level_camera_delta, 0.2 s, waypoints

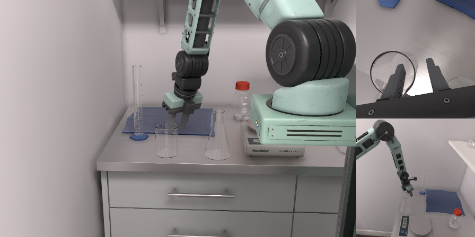R -6 425 1220, -20 94 28, 83 0 57, 38. Camera 509, 0 31 95, 100 0 0

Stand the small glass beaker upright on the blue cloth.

R500500500500500500462
